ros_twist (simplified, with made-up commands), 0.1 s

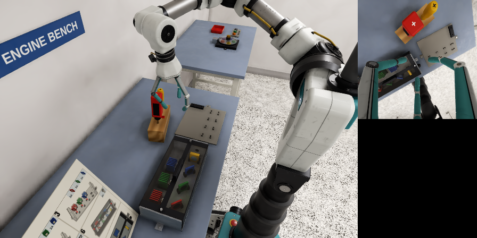R 438 -44 233, -9 -19 -98, -76 -62 19, 68, tips 0 -40 200, 35 20 200, -35 20 199. Base. Camera 148 557 741, 32 -68 -66, -90 -43 2

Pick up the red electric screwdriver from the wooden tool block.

twist: {linear: {x: 0.121, y: -0.022, z: 0.025}, angular: {x: 0.24, y: -0.30, z: -1.19}}
gripper: {position: 0.068}
thumb: {thumb_x: 0.000, thumb_y: 0.000, thumb_z: 0.000}
index: {index_x: 0.000, index_y: 0.000, index_z: 0.000}
middle: {middle_x: 0.000, middle_y: 0.000, middle_z: 0.000}
cmd_vel: {linear: {x: 0.000, y: 0.000}, angular: {z: 0.00}}
